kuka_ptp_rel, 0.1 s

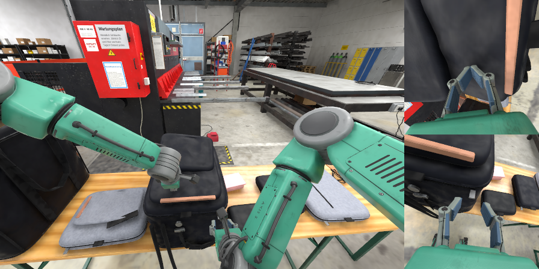R joints 97 6 44 132 -154 -94 144, 403 -94 1012, 79 0 -61, 0 -100 0, 42. L joints 115 9 47 106 -109 -50 15, 538 70 1070, 48 0 -88, -88 0 -48, 0. Torso joints 489. Base. Camera 134 -6 1519, 87 -6 -49, -7 -100 0

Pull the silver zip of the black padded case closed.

R: PTP_REL {A1 -0.21, A2 0.09, A3 -0.36, A4 -1.02, A5 -0.41, A6 0.91, A7 -0.25}
